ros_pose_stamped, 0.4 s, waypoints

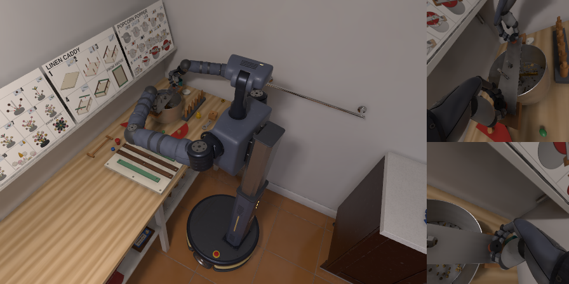R 701 -286 1002, 0 0 -100, 99 -14 0, 20, tips 13 28 124, 24 63 125, 7 63 125, -10 41 58, -21 41 52. L 634 -38 1002, 0 1 -100, -79 62 1, 20, tips 16 -28 124, 25 -62 126, 6 -64 125, -10 -41 58, -21 -39 53. Base. Camera -334 761 2090, 36 -56 -75, -79 -60 7
right_pose: {position: {x: 0.7008, y: -0.2857, z: 1.0020}, orientation: {x: -0.756, y: -0.655, z: -0.002, w: 0.001}}
right_gripper: {position: 0.0203}
right_thumb: {thumb_x: 0.0134, thumb_y: 0.0279, thumb_z: 0.1239}
right_index: {index_x: 0.0242, index_y: 0.0631, index_z: 0.1253}
right_middle: {middle_x: 0.0067, middle_y: 0.0632, middle_z: 0.1252}
right_ring: {ring_x: -0.0096, ring_y: 0.0407, ring_z: 0.0575}
right_little: {little_x: -0.0214, little_y: 0.0406, little_z: 0.0523}
left_pose: {position: {x: 0.6344, y: -0.0382, z: 1.0019}, orientation: {x: -0.437, y: 0.899, z: 0.005, w: 0.004}}
left_gripper: {position: 0.0199}
left_thumb: {thumb_x: 0.0157, thumb_y: -0.0282, thumb_z: 0.1239}
left_index: {index_x: 0.0246, index_y: -0.0624, index_z: 0.1256}
left_middle: {middle_x: 0.0062, middle_y: -0.0637, middle_z: 0.1249}
left_ring: {ring_x: -0.0098, ring_y: -0.0406, ring_z: 0.0579}
left_little: {little_x: -0.0209, little_y: -0.0392, little_z: 0.0528}
base: {forward: 0.0000, left: 0.0000, turn_left: 0.000}

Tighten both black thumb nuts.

right_pose: {position: {x: 0.7021, y: -0.2841, z: 1.0018}, orientation: {x: -0.928, y: -0.372, z: 0.000, w: -0.002}}
right_gripper: {position: 0.0054}
right_thumb: {thumb_x: 0.0194, thumb_y: 0.0578, thumb_z: 0.1120}
right_index: {index_x: 0.0212, index_y: 0.0478, index_z: 0.1201}
right_middle: {middle_x: 0.0058, middle_y: 0.0482, middle_z: 0.1181}
right_ring: {ring_x: -0.0101, ring_y: 0.0415, ring_z: 0.0564}
right_little: {little_x: -0.0212, little_y: 0.0409, little_z: 0.0519}
left_pose: {position: {x: 0.6347, y: -0.0359, z: 1.0017}, orientation: {x: -0.122, y: 0.993, z: 0.000, w: -0.001}}
left_gripper: {position: 0.0049}
left_thumb: {thumb_x: 0.0171, thumb_y: -0.0554, thumb_z: 0.1138}
left_index: {index_x: 0.0217, index_y: -0.0467, index_z: 0.1197}
left_middle: {middle_x: 0.0054, middle_y: -0.0499, middle_z: 0.1188}
left_ring: {ring_x: -0.0104, ring_y: -0.0412, ring_z: 0.0570}
left_little: {little_x: -0.0208, little_y: -0.0402, little_z: 0.0520}
